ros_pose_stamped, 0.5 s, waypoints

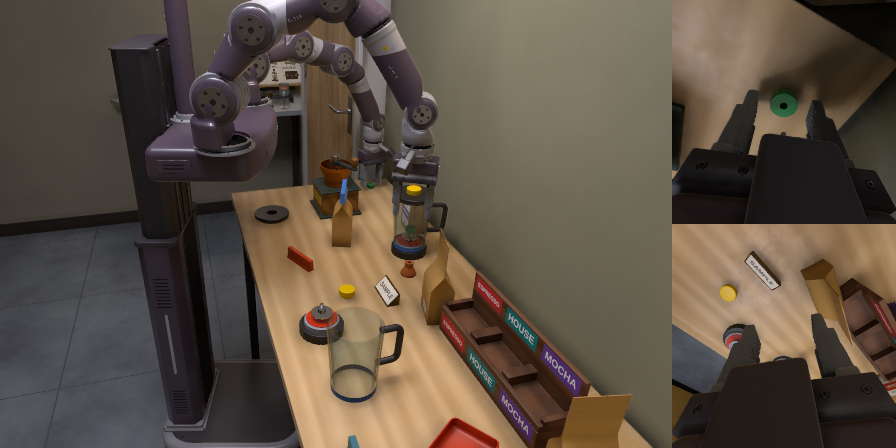R 470 -230 250, 0 0 -100, 96 -27 0, 58. L 445 470 27, 0 0 -100, 87 50 0, 54. Base. Camera 278 -1263 746, 2 89 -46, 100 -2 1
right_pose: {position: {x: 0.4705, y: -0.2303, z: 0.2498}, orientation: {x: -0.797, y: -0.605, z: 0.001, w: 0.001}}
right_gripper: {position: 0.0578}
left_pose: {position: {x: 0.4445, y: 0.4697, z: 0.0269}, orientation: {x: 0.499, y: 0.866, z: 0.000, w: 0.000}}
left_gripper: {position: 0.0543}
base: {forward: 0.0000, left: 0.0000, turn_left: 0.000}

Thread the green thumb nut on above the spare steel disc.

right_pose: {position: {x: 0.4702, y: -0.2312, z: 0.2496}, orientation: {x: -0.797, y: -0.605, z: 0.001, w: 0.001}}
left_pose: {position: {x: 0.4450, y: 0.4700, z: 0.0164}, orientation: {x: 0.499, y: 0.866, z: 0.001, w: 0.001}}
base: {forward: -0.0003, left: -0.0003, turn_left: 0.000}
